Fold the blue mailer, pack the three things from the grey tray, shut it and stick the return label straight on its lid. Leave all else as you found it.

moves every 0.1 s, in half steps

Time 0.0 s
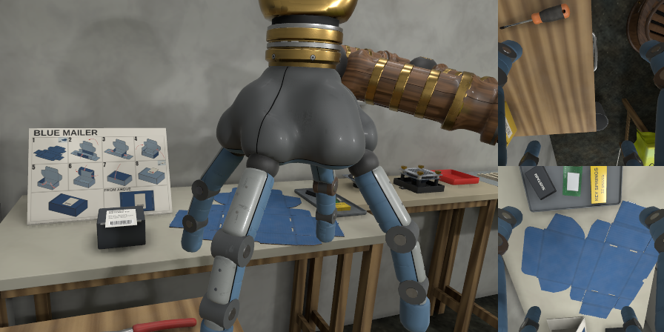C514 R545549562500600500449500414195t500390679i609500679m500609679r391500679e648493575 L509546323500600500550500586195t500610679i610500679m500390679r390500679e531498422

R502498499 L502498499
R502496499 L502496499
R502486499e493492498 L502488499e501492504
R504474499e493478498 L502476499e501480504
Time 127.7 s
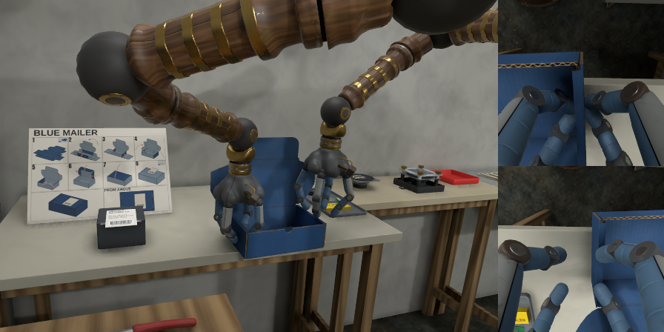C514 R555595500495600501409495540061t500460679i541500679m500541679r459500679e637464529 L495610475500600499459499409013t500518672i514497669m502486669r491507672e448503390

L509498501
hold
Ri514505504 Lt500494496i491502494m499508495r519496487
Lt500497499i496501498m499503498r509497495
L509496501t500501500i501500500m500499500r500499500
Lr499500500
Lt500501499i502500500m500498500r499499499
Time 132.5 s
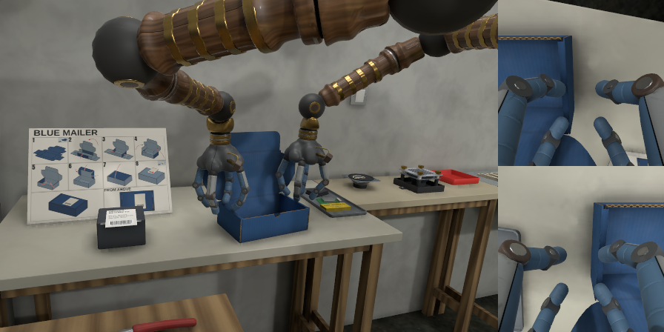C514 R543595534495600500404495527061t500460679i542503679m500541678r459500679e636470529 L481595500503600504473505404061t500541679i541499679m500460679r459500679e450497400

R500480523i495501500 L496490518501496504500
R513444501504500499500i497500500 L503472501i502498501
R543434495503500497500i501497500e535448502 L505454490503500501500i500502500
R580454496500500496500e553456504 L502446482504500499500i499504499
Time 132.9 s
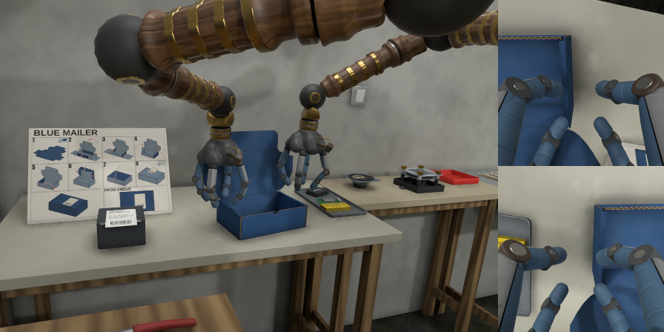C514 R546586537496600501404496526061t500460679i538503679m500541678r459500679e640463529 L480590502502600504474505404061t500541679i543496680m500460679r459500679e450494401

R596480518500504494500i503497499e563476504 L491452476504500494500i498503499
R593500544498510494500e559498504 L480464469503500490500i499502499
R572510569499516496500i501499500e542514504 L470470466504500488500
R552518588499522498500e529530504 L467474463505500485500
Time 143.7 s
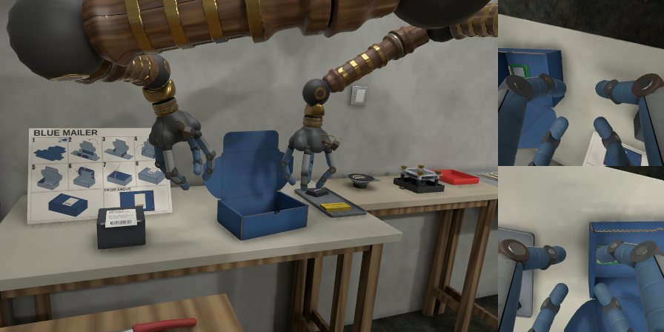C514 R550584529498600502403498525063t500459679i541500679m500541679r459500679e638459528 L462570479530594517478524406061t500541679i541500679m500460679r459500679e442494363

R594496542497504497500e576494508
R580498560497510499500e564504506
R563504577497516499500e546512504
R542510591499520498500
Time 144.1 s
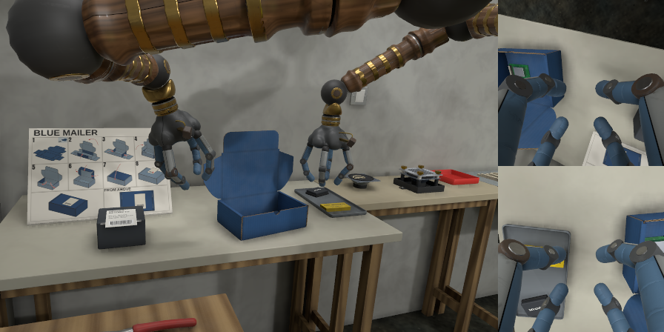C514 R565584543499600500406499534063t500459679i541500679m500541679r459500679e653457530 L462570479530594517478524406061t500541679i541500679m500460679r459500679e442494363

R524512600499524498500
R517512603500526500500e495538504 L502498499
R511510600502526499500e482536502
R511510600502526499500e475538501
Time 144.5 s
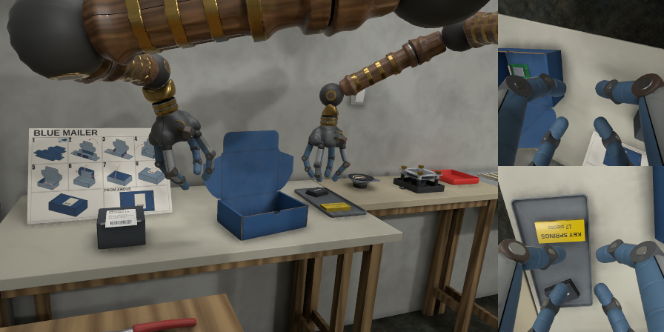C514 R568587566500600499414501552063t500459679i541500679m500541679r459500679e654464530 L462570479530594517478524406061t500541679i541500679m500460679r459500679e442494363

R511510598503528501500
R512510602503528501500
R511512600502526499500
R509518595502524499500e442556492
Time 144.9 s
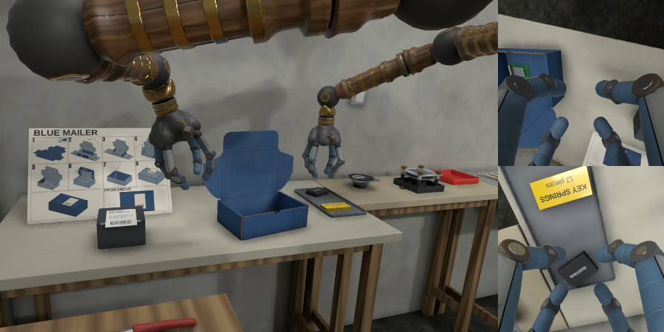C514 R571590589500600499427501568063t500459679i541500679m500541679r459500679e648475530 L462570479530594517478524406061t500541679i541500679m500460679r459500679e442494363

R508524586503522501500e434558488
R507546559504516500500
R503566526
R502550506504502499500
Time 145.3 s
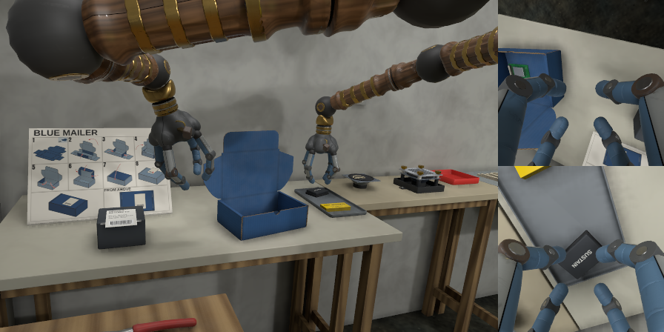C514 R572601600500600499434501575063t500459679i541500679m500541679r459500679e637488528 L462570479530594517478524406061t500541679i541500679m500460679r459500679e442494363

R502518499
R501498497503500501500
hold
R501500497t500497500i503500500m500503500r497500500
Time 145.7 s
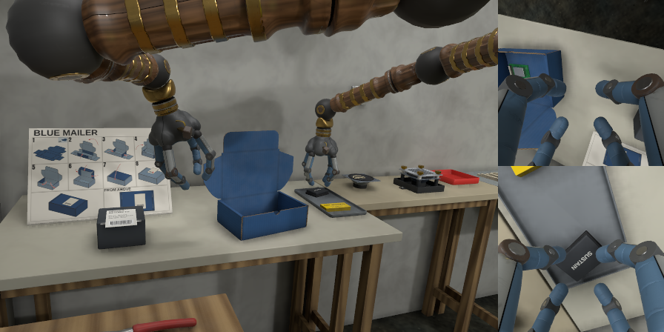C514 R572602600500600500434500575063t500458679i541500679m500541679r459500679e636489527 L462570479530594517478524406061t500541679i541500679m500460679r459500679e442494363

R499520498500496500500t500492500i508500500m500508500r492500500
R496540495500494500500t500488500i512500500m500512500r488500500
R499538492
R502520493502498499500
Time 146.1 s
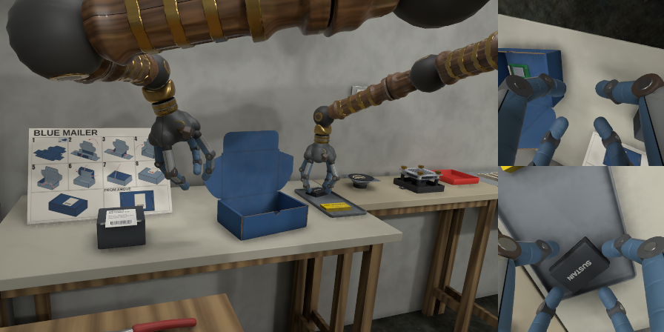C514 R571609600500600500432500573086t500447679i552500679m500552679r448500679e633495526 L462570479530594517478524406061t500541679i541500679m500460679r459500679e442494363

R505506492
R506500487
R508498486
R506500487
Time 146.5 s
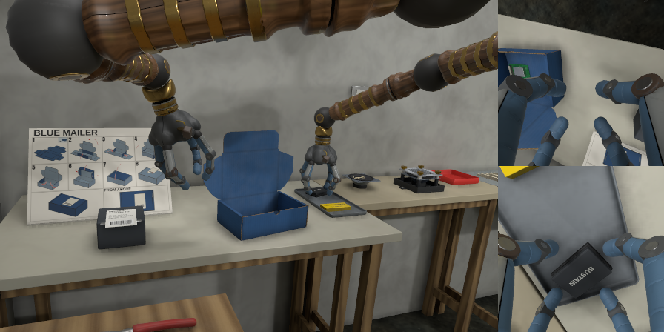C514 R572610597500600500432500573088t500446679i553500679m500554679r447500679e635494526 L462570479530594517478524406061t500541679i541500679m500460679r459500679e442494363

R505504490
R505506490
R505508492
R504508494
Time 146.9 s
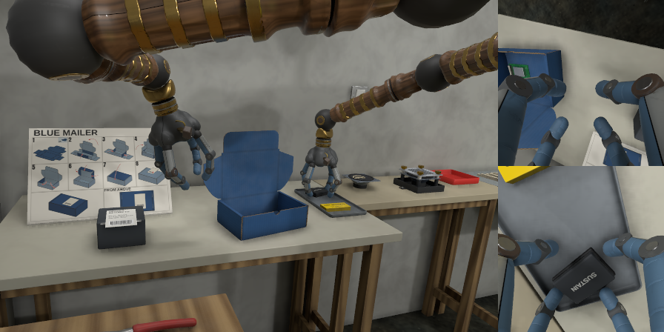C514 R572612596500600500432500573088t500446679i553500679m500554679r446500679e637495527 L462570479530594517478524406061t500541679i541500679m500460679r459500679e442494363

R502506495
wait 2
Rt500502500i498500500m500498500
Rt500504500i495500500m500495500
Rt500504500
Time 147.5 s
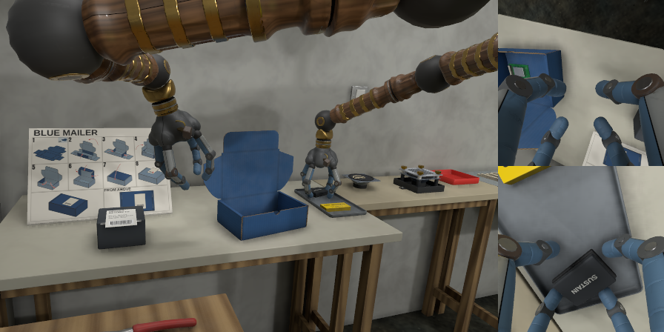C514 R572613596500600500432500573082t500449679i551500679m500551679r446500679e637495526 L462570479530594517478524406061t500541679i541500679m500460679r459500679e442494363

Rt500504500i496500500m500495500
Rt500504500i496500500m500495500
Rt500504500i496500500m499500500
Rt500504500i496500500m500501500
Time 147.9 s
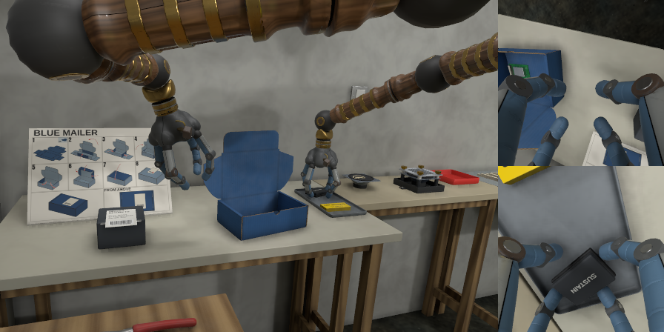C514 R572613596500600500432500573075t500454679i546500679m500548679r446500679e637495526 L462570479530594517478524406061t500541679i541500679m500460679r459500679e442494363

Rt500504500i496500500
Rt500504500i496500500
Rt500504500i496500500
Rt500504500i496500500
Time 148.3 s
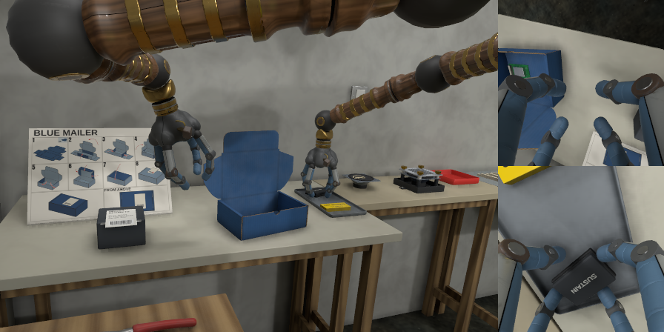C514 R572613596500600500432500573070t500459678i542500679m500549679r446500679e637495526 L462570479530594517478524406061t500541679i541500679m500460679r459500679e442494363

Rt500504500i501500500
Rt500504500i501500500
Rt500504500
Rt500504500
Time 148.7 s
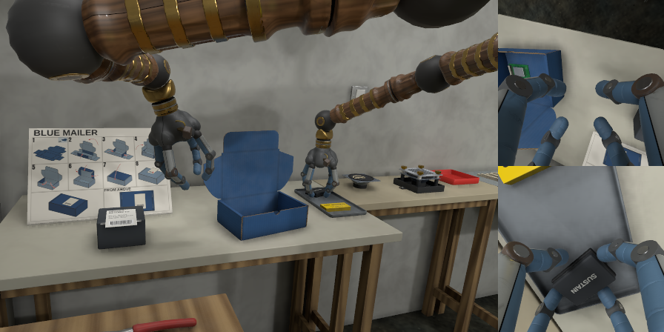C514 R572613596500600500432500573065t500464678i543500679m500549679r446500679e637495526 L462570479530594517478524406061t500541679i541500679m500460679r459500679e442494363

Rt500504500
Rt500504500
Rt500504500
Rt500504500
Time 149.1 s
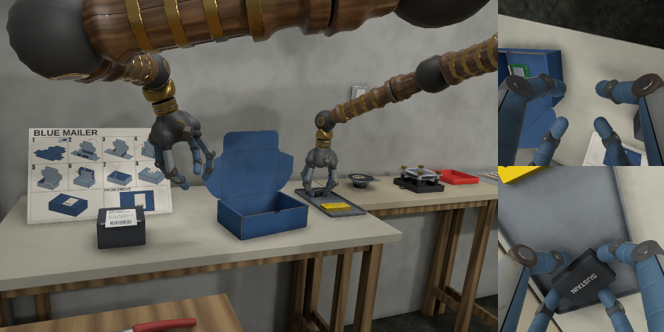C514 R572613596500600500432500573060t500469678i543500679m500549679r446500679e637495526 L462570479530594517478524406061t500541679i541500679m500460679r459500679e442494363

Rt500504500
Rt500504500
Rt500504500
Rt500504500
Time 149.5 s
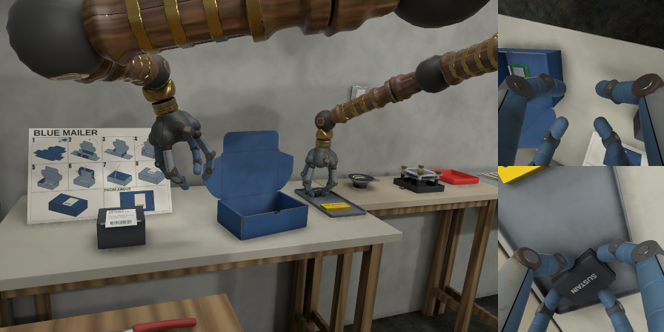C514 R572613596500600500432500573055t500474679i543500679m500549679r446500679e637495526 L462570479530594517478524406061t500541679i541500679m500460679r459500679e442494363

Rt500504500
Rt500502499i495500499m500495499r505500499
Rt500504497i491500497m500491497r509500498
Ri491500497m500490497r509500498
Rt500504498
Rm500492498
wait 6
R503484497
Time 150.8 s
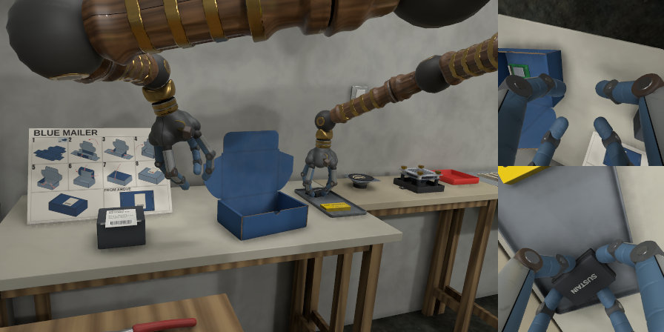C514 R572613596500600500432500573051t500476678i541500678m500547678r448500679e637495526 L462570479530594517478524406061t500541679i541500679m500460679r459500679e442494363

R503464497
R504434499
R504416499t500505498i491500497m500492498r510500498e514452510
R504438499i490500497m500490498r511500498e502468506
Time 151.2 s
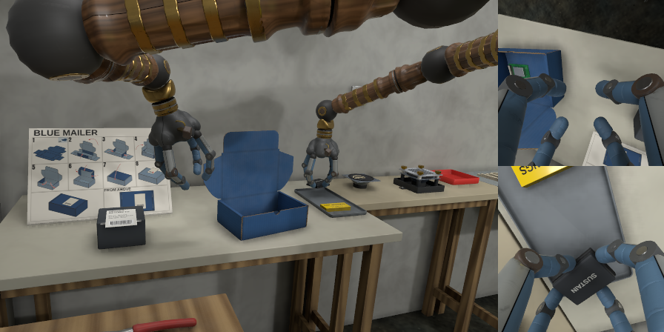C514 R572600596500600501432500573050t500476678i540500678m500546678r448500679e642486529 L462570479530594517478524406061t500541679i541500679m500460679r459500679e442494363

R501476497t500506497i489500496m499489497r512500497e489494498
Rt500507497i488501496m499488496r513500496
Rt500508497i487501496m499487496r514500496
Rt500508496i486501495m500486495r515500495
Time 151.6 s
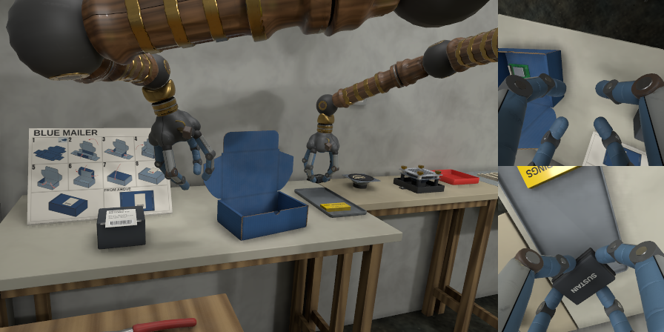C514 R572598596500600500432500573049t500477678i540500678m500546678r449500679e642484529 L462570479530594517478524406061t500541679i541500679m500460679r459500679e442494363

Rt500509496i484500494m500485495r517500495
R502482482501496502500t500510495m500484494r518500494
R497456452500488500500i482500493m500482494r519500494
R496440427500480500500t500511495i481500493m500481494r520500494
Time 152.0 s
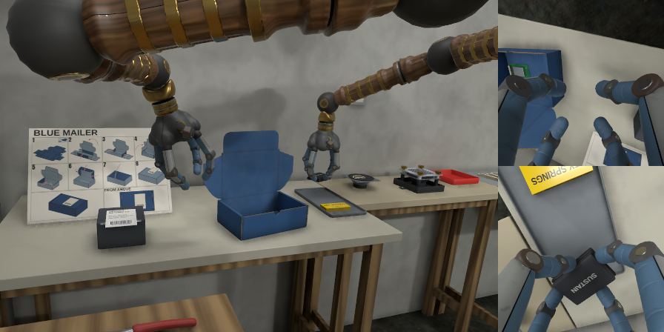C514 R572594591500600501429500570049t500477678i540500678m500546678r449500678e646480530 L462570479530594517478524406061t500541679i541500679m500460679r459500679e442494363

R493440413500478500500t500512494i480500492m500480493r521500493
R493454407498476501500i479500491m500479492r522500492e529452502 Le500502511
R489472402498474501500t500513493i478500491m500478492r523500492e519464499
R490486397498472501500t500514492i477500490m500477491r524500492e510472498
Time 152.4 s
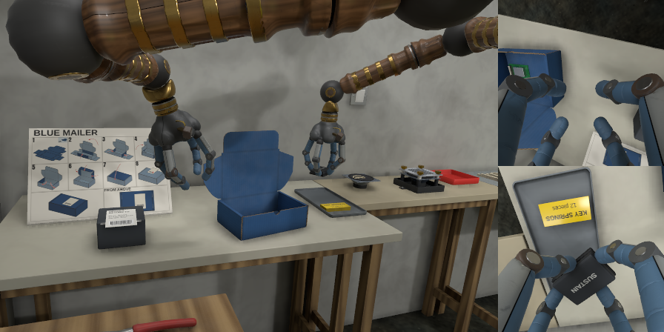C514 R570584571500600501417499556048t500477678i539500678m500545678r449500678e655467530 L462570479530594517478524406061t500541679i541500679m500460679r459500679e442494363

R489492395497472499500t500515492i476500489m500476491r526500491
R492494396497472499500i475500489m500475490r527500491
R489496395498474501500t500516491i474500488m500474489r528500490e496488500
R480498401498476501500i473500488m499472489r529500490e478488499
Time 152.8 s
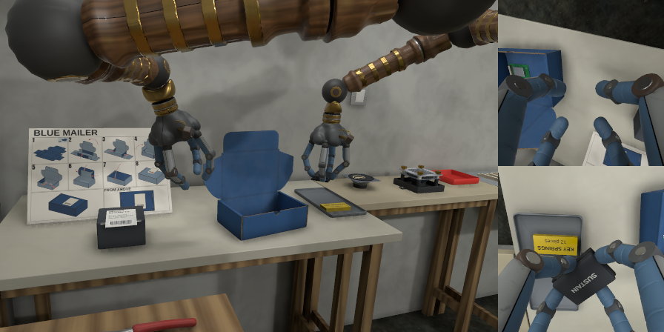C514 R567583549500600501407499538048t500478677i539500678m501545678r450500678e657461530 L462570479530594517478524406061t500541679i541500679m500460679r459500679e442494363

R463498405498478501500
R445500416500482500500
R428500431500488500500e428510497
R418500445e414514493
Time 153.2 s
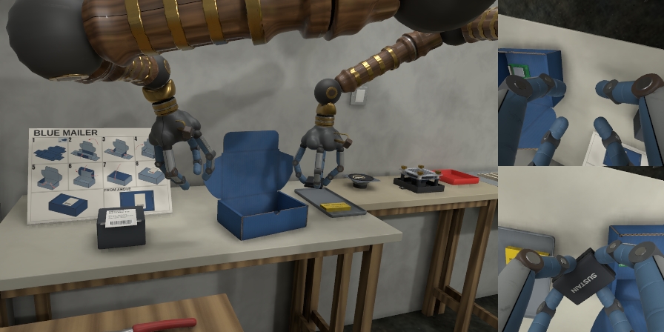C514 R555584531499600501403499525048t500478677i539500678m501545678r450500678e646461529 L462570479530594517478524406061t500541679i541500679m500460679r459500679e442494363

R411498454501498502500e411520490
R408498457503500503500e414522487
R408498459e413526483
R409498461e413526479
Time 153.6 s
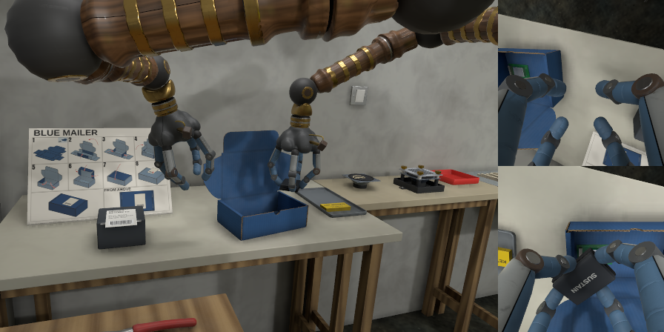C514 R534584521499600502403498524048t500478677i539500678m500545678r450500678e628464527 L462570479530594517478524406061t500541679i541500679m500460679r459500679e442494363

R407500462501500504500e414522474
R407502462503500503500e412522469
R410502463503500503500e415524465
R422518469503500503500i472501487r529499489
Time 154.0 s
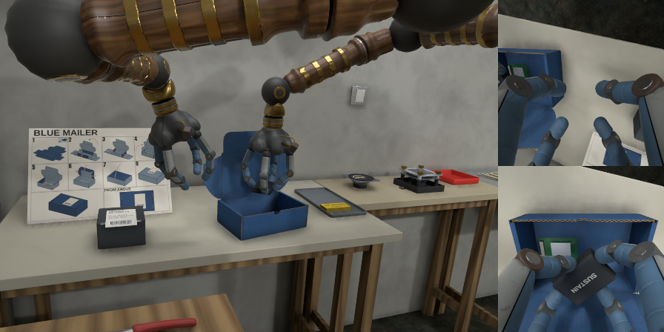C514 R513585513498600503403497524048t500478677i539500678m500545678r450500678e609468520 L462570479530594517478524406061t500541679i541500679m500460679r459500679e442494363

R448546485
R471564498
R491572503e472554483
R501570504
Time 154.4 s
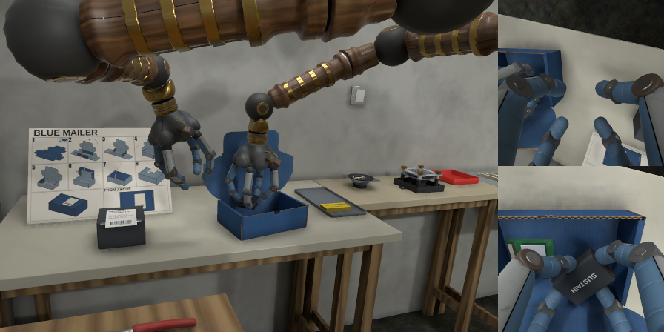C514 R504598512498600504403497524048t500478677i539500678m500545678r449499678e599479515 L462570479530594517478524406061t500541679i541500679m500460679r459500679e442494363

R505566502
R504560500
R502546499
R502528499e485522488
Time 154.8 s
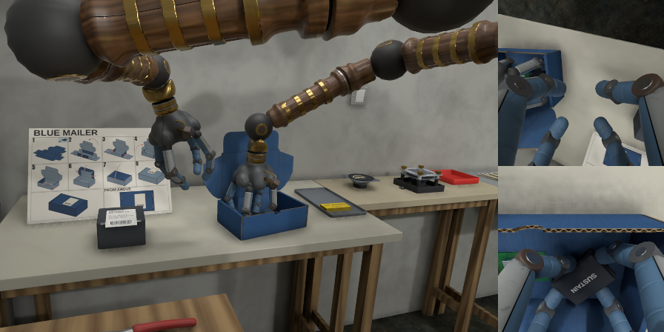C514 R504611512498600504403497524048t500478677i539500678m500545678r449499678e598489513 L462570479530594517478524406061t500541679i541500679m500460679r459500679e442494363

R504510500e489510493
R504500499i473499487m501472488r529500489
hold
hold
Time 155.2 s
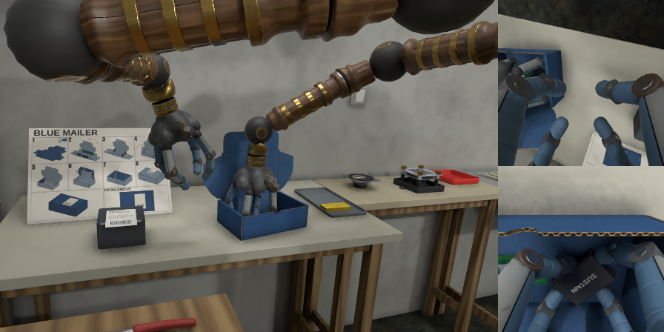C514 R504612512497600504403496524047t500478677i539500678m500545678r449499678e597489513 L462570479530594517478524406061t500541679i541500679m500460679r459500679e442494363

Rt500509496i484500494m500484495r517500495
Rt500501500i498500500m500498500r502500500
Rt500499500i501500500m500501500r499500500
Rt500498500i501500500m500501500r499500500
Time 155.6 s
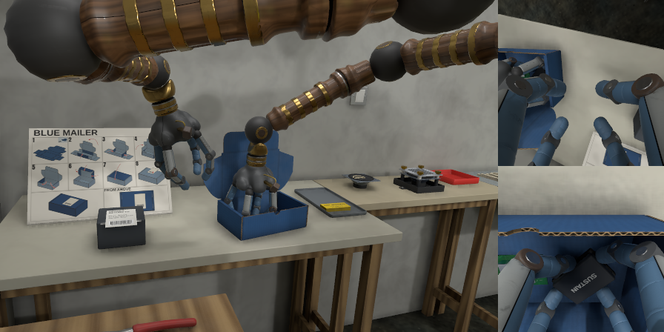C514 R504612512497600504403496524051t500476678i540500678m500548679r447500679e597489513 L462570479530594517478524406061t500541679i541500679m500460679r459500679e442494363

Rt500498499i502500499m500501499r499500499
Rt500497499i503500500m500502499r498500499
Rt500486501i509500501m500508500r492500500
Rt500476501i517500501m500513500r487500500
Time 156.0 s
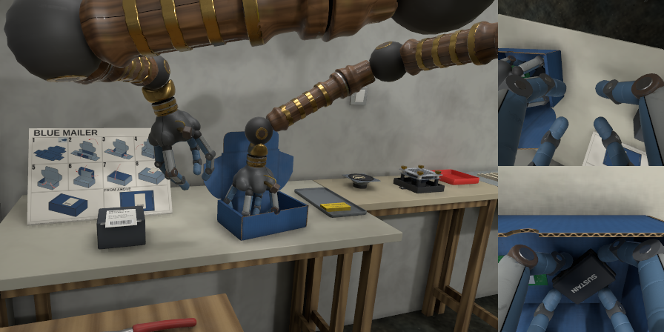C514 R504613512497600504403496524066t500467678i545500678m500552678r442500678e597489513 L462570479530594517478524406061t500541679i541500679m500460679r459500679e442494363

Rt500476502i516500501m500513501r487500501
Ri514499500m500507500r493500500
Rt500493500i510499500m500501500r499500500
Ri499500501m500495500r506500500
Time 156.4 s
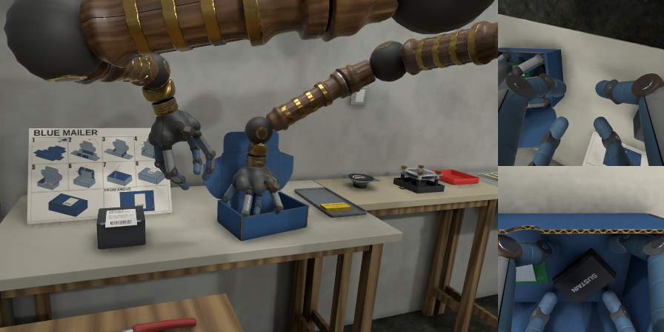C514 R504612512497600504403496524094t500448679i561499678m500561679r434500679e597489513 L462570479530594517478524406061t500541679i541500679m500460679r459500679e442494363

Rr511500500
Rm500495500r512500500
Ri495500500m500496500r505500500
Ri499500500m500499500
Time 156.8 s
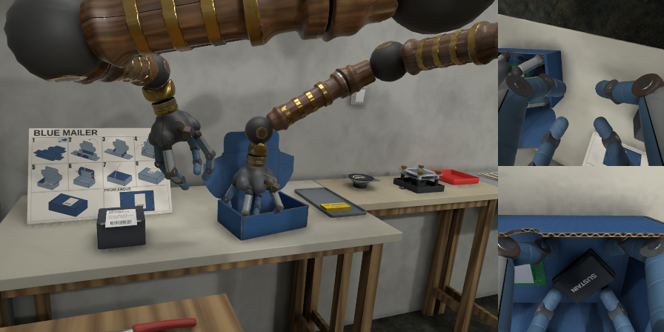C514 R504612512497600504403496524089t500446679i556500679m500555679r444500679e597489513 L462570479530594517478524406061t500541679i541500679m500460679r459500679e442494363

Rt500504500i494500499m500494499r504500499
Rt500508499i489500498m500490498r510500498
Rt500509498i487500497m500487497r512500497
Rt500496501i502500501m500503501r499500501
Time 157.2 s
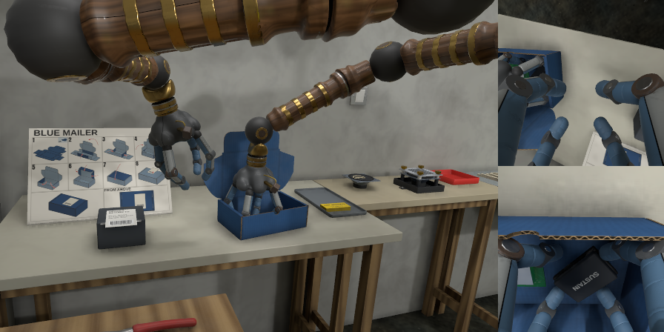C514 R504613512497600504403496524072t500454677i546500677m500546677r452499677e597489513 L462570479530594517478524406061t500541679i541500679m500460679r459500679e442494363

R502486499m500508502r494501502
R504460499t500493501i509500502m500509502r493501502
R504434499i504500500m500503500r497500500
R502416499i501500500e503450508
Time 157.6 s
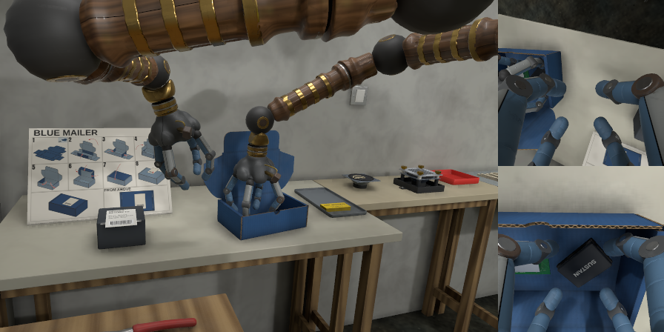C514 R505603512497600505403496524088t500446679i554500679m500554679r446500679e599484515 L462570479530594517478524406061t500541679i541500679m500460679r459500679e442494363

R509408497r501500500e508444510
R523408492e521442516
R544428499e537452520
R573458518497500499500e557466528
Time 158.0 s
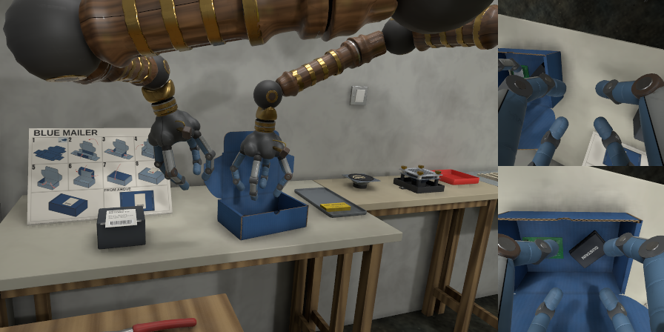C514 R511586512497600505403496524088t500446679i554500679m500554679r446500679e605470519 L462570479530594517478524406061t500541679i541500679m500460679r459500679e442494363

R593484534e574480532
R600494540497500497500e582490532
R599498538497500497500e578494527
R596496539e574490522
